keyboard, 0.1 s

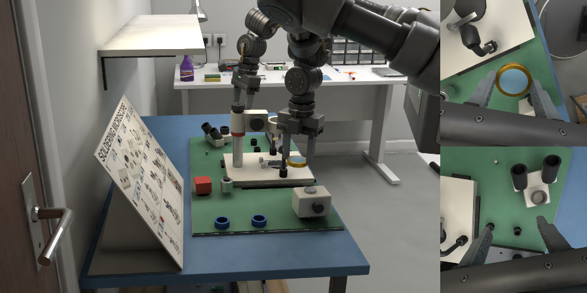R 66 437 1429, -16 98 -7, -43 0 90, 71. L 202 465 1093, -1 100 0, 83 1 -55, 54. Camera 1360, 0 37 93, 100 1 0

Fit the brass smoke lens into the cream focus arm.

L> d1 r21 w11 e2 x10
